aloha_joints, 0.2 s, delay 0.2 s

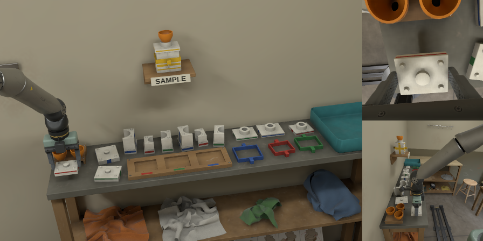R joints 43 21 17 115 -9 45 -22, 432 -216 64, 0 0 -100, 1 -100 0, 79. Torso joints 475. Base. Camera -898 -495 936, 87 -9 -49, -14 -99 -6
[0.759, 0.372, 0.301, 2.007, -0.149, 0.786, -0.380, 0.72, 0.475, 0.000, 0.000, 0.000]

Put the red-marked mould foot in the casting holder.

[0.760, 0.372, 0.300, 2.007, -0.148, 0.786, -0.381, 0.64, 0.475, 0.000, -0.027, 0.000]
